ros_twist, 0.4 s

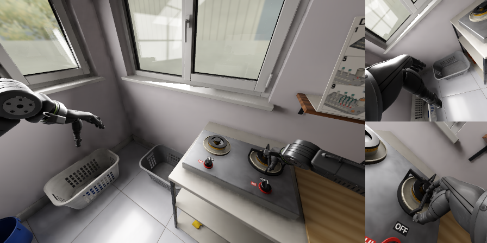R 575 -281 903, 4 4 -100, 97 -25 3, 42, tips 13 2 104, 12 77 105, 5 36 62, -8 34 54, -18 32 49. L 387 417 1086, 0 0 -100, -100 0 0, 81, tips 13 10 103, 18 -89 104, 3 -90 105, -11 -90 102, -24 -88 86. Base. Camera 139 21 1368, 80 19 -56, 23 -97 0

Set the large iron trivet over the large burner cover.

right_twist: {linear: {x: 0.018, y: -0.010, z: 0.052}, angular: {x: 0.00, y: 0.00, z: 0.02}}
right_gripper: {position: 0.042}
right_thumb: {thumb_x: 0.000, thumb_y: 0.000, thumb_z: 0.000}
right_index: {index_x: 0.000, index_y: 0.000, index_z: 0.000}
right_middle: {middle_x: 0.000, middle_y: 0.000, middle_z: 0.000}
right_ring: {ring_x: 0.000, ring_y: 0.000, ring_z: 0.000}
right_little: {little_x: 0.000, little_y: 0.000, little_z: 0.000}
left_twist: {linear: {x: 0.000, y: 0.000, z: 0.000}, angular: {x: 0.00, y: 0.00, z: 0.00}}
left_gripper: {position: 0.081}
left_thumb: {thumb_x: 0.000, thumb_y: 0.000, thumb_z: 0.000}
left_index: {index_x: 0.000, index_y: 0.000, index_z: 0.000}
left_middle: {middle_x: 0.000, middle_y: 0.000, middle_z: 0.000}
left_ring: {ring_x: 0.000, ring_y: 0.000, ring_z: 0.000}
left_little: {little_x: 0.000, little_y: 0.000, little_z: 0.000}
cmd_vel: {linear: {x: 0.000, y: 0.000}, angular: {z: 0.000}}
